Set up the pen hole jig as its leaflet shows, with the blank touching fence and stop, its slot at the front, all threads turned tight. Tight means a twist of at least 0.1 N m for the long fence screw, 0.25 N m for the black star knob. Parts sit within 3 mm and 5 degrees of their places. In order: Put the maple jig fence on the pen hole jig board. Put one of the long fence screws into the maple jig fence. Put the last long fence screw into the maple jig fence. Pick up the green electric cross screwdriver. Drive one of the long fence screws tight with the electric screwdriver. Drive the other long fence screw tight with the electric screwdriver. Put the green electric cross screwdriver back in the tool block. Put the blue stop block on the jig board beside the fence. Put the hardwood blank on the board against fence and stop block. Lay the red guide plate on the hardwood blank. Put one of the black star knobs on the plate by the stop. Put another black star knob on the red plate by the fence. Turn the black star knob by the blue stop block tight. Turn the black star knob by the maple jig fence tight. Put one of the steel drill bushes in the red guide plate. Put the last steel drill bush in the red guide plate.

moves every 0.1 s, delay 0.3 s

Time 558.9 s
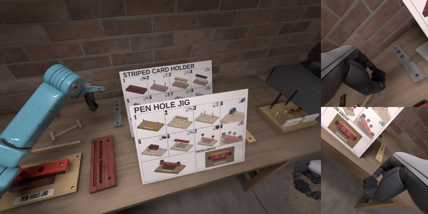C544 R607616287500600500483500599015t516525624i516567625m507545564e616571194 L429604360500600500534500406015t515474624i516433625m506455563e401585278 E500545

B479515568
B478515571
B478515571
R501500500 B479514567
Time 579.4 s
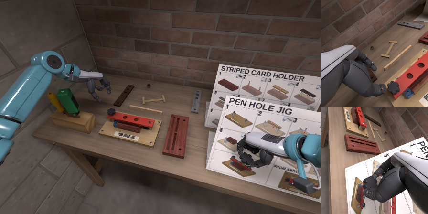C544 R567608306501600499449501586015t516526624i516567625m507545563e631565235 L439599372524597489457501410025t515481624i515425625m506457574e401572289 E500545

R450495526500485501500 L492485504496486487500
R451496526500485500500 L492485504497486487500
R454498525501485500500 L493485503498486486500
R456500526501485500500 L493484503499486486500
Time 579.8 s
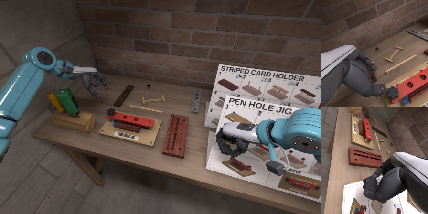C544 R551606314500600499437501577015t516526624i516567625m507545563e621580253 L437593373539591489472500404025t515481624i515425625m506457574e400572288 E500545

R457503527500485501500 L493485503499486486500
R458504527500485501500 L493486503500487487500
R459506527501485501500 L495490502500490490500
R460507527501485500500 L497492501500493493500
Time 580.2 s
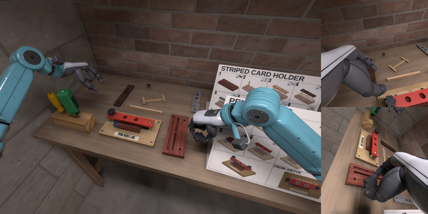C544 R532605325501600499421501562015t516526624i516567625m507545563e604586273 L435587375558581496492500400025t515481624i515425625m506457574e398573286 E500545

R462509528501485500500
R464511528500485501500 L499499500
R465512528500485501500
R466512527501485501500
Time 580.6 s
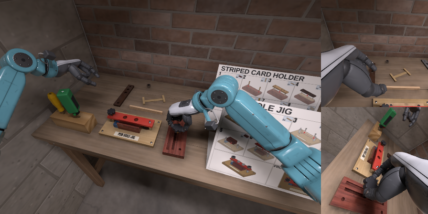C544 R514607336501600499409501542015t516526624i516567625m507545563e588585286 L433581376570571505507500400025t515481624i515425625m506457574e396576283 E500545

R466512528501485501500
R468512526501486500500
R475509520501489500500
R484506513501493500500
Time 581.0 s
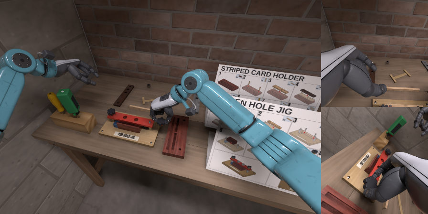C544 R499612348500600499402501521015t516526624i516567625m507545563e570580295 L433581376570571506508500400025t515481624i515425625m506457574e396576282 E500545

R493503507
hold
hold
hold
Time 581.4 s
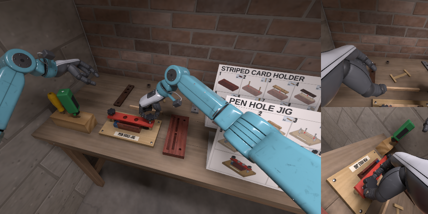C544 R488616356501600499400501504015t516526624i516567625m507545563e553571301 L433581376570571505508500400025t515481624i515425625m506457574e396576282 E500545

R501501500e503498502
R501502500500500501500e504497503
R502504500e503498502
R502505500499500501500e502499501
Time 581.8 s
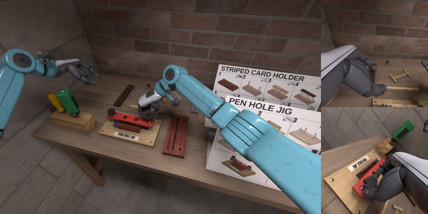C544 R488616357501600500400501504015t516526624i516567625m507545563e551570301 L433581376570571505508500400025t515481624i515425625m506457574e396576282 E500545

R501505500
R500504500
R500503500
R500502500
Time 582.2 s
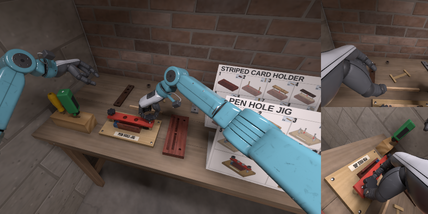C544 R488618357500600499400500504015t516526624i516567625m507545563e553570301 L433581376570571505508500400025t515481624i515425625m506457574e396576282 E500545

hold
hold
hold
R500501500
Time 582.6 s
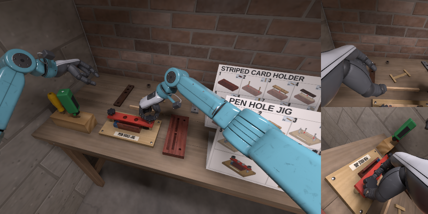C544 R488619357499600499400500504015t516526624i516567625m507545563e553570301 L433581376570571505508500400025t515481624i515425625m506457574e396576282 E500545

R500502500500501500500
R500503500500508500500
R501502500500516500500
R501501500500528500500
R501502500500538499500
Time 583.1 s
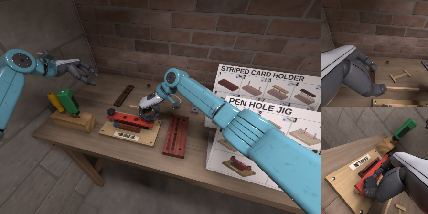C544 R488620357499600499400500504015t516526624i516567625m507545563e553570301 L433581376570571505508500400025t515481624i515425625m506457574e396576282 E500545

R501501500500544500500
R501501500500546500500
R500501500500543500500
R500501500501536500500t502511497i501489497
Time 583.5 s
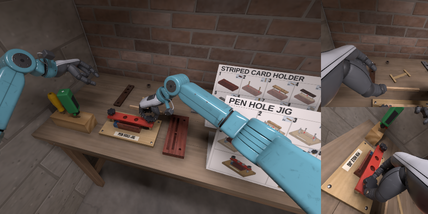C544 R488620357500600499409500540015t515526624i516567625m507545563e561576298 L433581376570571505508500400025t515481624i515425625m506457574e396576283 E500545

R500501500501521500500t500504499i500496499
R500501500500508500500t500499500i500501500
Rt500499500i500501500
Rt500498500i500502500
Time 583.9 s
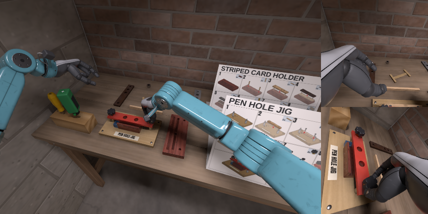C544 R488620357499600500447500585015t515526624i516567625m507545563e561582295 L433581376570571505508500400025t515481624i515425625m506457574e396576283 E500545

Rt500498500i500502500
Rt500494500i500506500m500500502
Rt501493500i500507500m500499506
hold
Rt500497500m500500506
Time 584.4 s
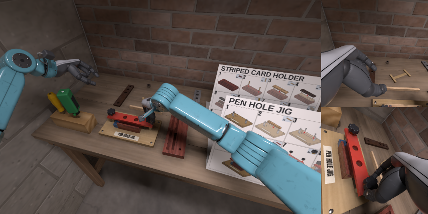C544 R488620357499600500454500589019t515523624i516570625m507545563e560583295 L433581376570571505508500400025t515481624i515425625m506457574e396576282 E500545

Rm500500506
hold
hold
Rm500500501
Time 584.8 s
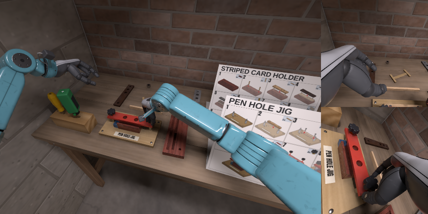C544 R488620357499600500453500588029t515516624i516577625m507544570e560583295 L433581376570571505508500400025t515481624i515425625m506457574e396576282 E500545

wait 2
R502500496
R506500492500500499500m500500501
R515500494500499499500
R521500496
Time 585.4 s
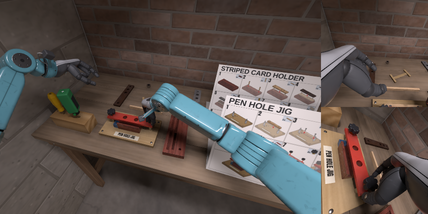C544 R488620356499600500453500588029t515516624i516577625m507544574e560583295 L433581376570571505508500400025t515481624i515425625m506457574e396576282 E500545

R522501490500499500500i499497500
R516501481500498500500i499496500
R503501477i500494500
R489500478499498500500
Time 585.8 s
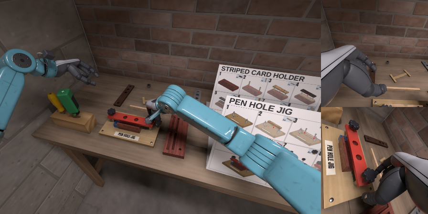C544 R494620354500600500452500588031t515516624i516581626m507544574e565584293 L433581376570571505508500400025t515481624i515425625m506457574e396576282 E500545

R478500486i502494499
R472501497499497500500i502498500
R477501511i501503500
R486501521500498500500i500506501
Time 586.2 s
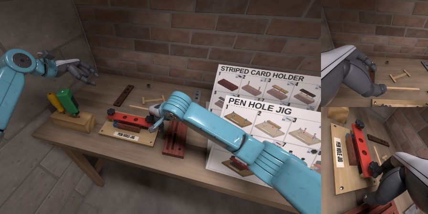C544 R495620346500600500451500587028t515516624i514574625m507544574e570587290 L433581376570571505508500400025t515481624i515425625m506457574e396576283 E500545

R501501525500498500500i500509501
R515500524i499510501
R525500514500499500500i498508500
R528501502i498502500
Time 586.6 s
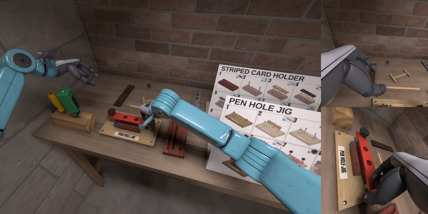C544 R487620350500600500448500585026t515516624i517571625m507544574e563585293 L433581376570571506508500400025t515481624i515425625m506457574e397576283 E500545

R520501488500499500500e524504494
R510500479i499495500
R496500476500498500500i500493500
R484500480i501492500
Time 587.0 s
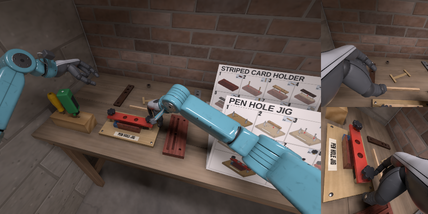C544 R496620354500600500446500584033t515516624i515584625m507544574e567584293 L433581376570571505508500400025t515481624i515425625m506457574e396576282 E500545

R474500490500497500500i502494500
R472501503
R480501516500497500500i501503501
R492501524i501507501
